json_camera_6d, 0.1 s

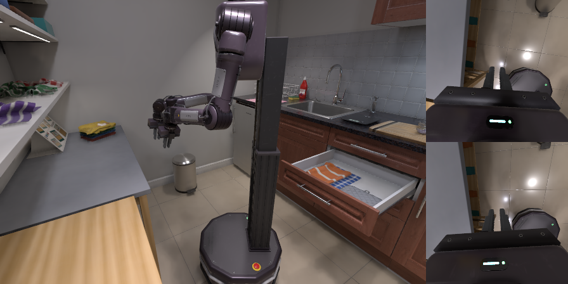R -350 -30 1273, -20 87 46, 83 -10 55, 12. L -262 19 1153, -27 79 55, 83 -10 55, 12. Base. Camera 1356, -2 -92 -39
{"right": {"position": [-0.350, -0.030, 1.273], "rotation": [-0.520, -0.490, 0.700, 0.830, -0.096, 0.550], "gripper": 0.012}, "left": {"position": [-0.262, 0.019, 1.153], "rotation": [-0.492, -0.605, 0.626, 0.827, -0.100, 0.554], "gripper": 0.012}, "base": [0.000, 0.000, 0.000]}

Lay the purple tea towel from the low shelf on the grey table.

{"right": {"position": [-0.350, -0.030, 1.273], "rotation": [-0.520, -0.490, 0.699, 0.829, -0.095, 0.551], "gripper": 0.012}, "left": {"position": [-0.262, 0.020, 1.153], "rotation": [-0.492, -0.606, 0.625, 0.827, -0.101, 0.554], "gripper": 0.012}, "base": [0.026, -0.011, 0.115]}
